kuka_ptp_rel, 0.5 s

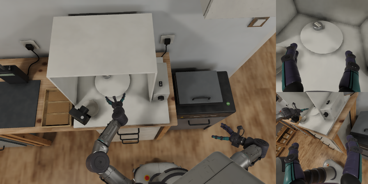R joints 162 -16 -57 126 77 -102 -12, 278 -203 1124, 53 71 -46, 57 -70 -43, 83, tips 0 -50 96, 8 49 97, -8 49 97. L joints 128 48 47 93 58 45 -16, 505 282 1029, 82 17 -54, 20 -98 0, 83, tips 0 50 96, 8 -49 97, -8 -49 97. Torso joints 287. Camera 132 186 2072, 35 -2 -93, -5 -100 1

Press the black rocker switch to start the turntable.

R: PTP_REL {A1 1.21, A2 -1.87, A3 29.76, A4 -6.48, A5 15.91, A6 25.41, A7 8.92}
L: PTP_REL {A1 0.26, A2 -0.05, A3 0.03, A4 -0.11, A5 0.45, A6 0.09, A7 -0.39}
SET_torso({t1 -1.9})
